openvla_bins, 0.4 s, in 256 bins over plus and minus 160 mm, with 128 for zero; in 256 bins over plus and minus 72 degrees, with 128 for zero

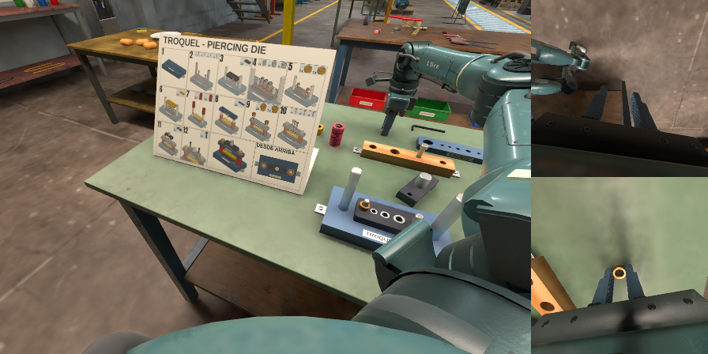R 370 -146 697, 1 74 68, 41 -62 67, 21. L -496 84 121, 0 73 68, -79 -42 45, 40. Base. Head -32 43. Camera 383, 0 -73 -68

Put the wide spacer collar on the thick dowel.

127 97 87 128 128 128 25 128 128 128 128 128 128 92 128 128 128 128 128
